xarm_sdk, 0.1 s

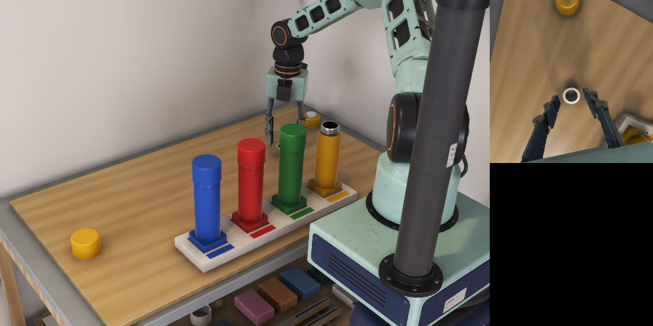R 586 -212 64, 0 0 -100, -78 -63 0, 57. Base. Camera -491 762 864, 67 -53 -52, -61 -79 1
arm.set_servo_cartesian([585.7, -211.6, 64.4, -179.8, 0.2, -51.0])
arm.set_gripper_position(348)
base.move(0.0, 0.0, 0.0)

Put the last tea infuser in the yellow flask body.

arm.set_servo_cartesian([585.9, -211.7, 59.5, -179.7, 0.0, -51.0])
base.move(-0.1, 0.1, 0.0)
